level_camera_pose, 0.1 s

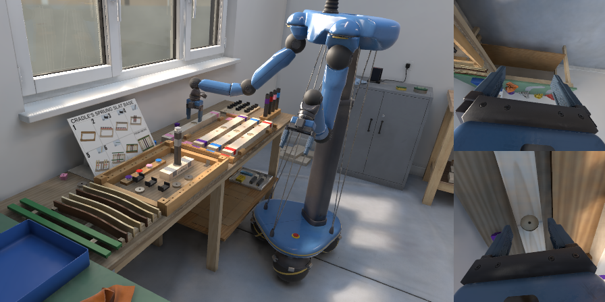R -154 734 2080, 0 100 0, 89 0 -46, 73. L 309 549 1278, -32 81 -49, 84 0 -54, 94. Base. Camera 790, 3 41 91, 100 -7 0
R461684770500600500589500454073 L577637570468581451584500446094 B500500500

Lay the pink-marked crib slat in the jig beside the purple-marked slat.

R462687770
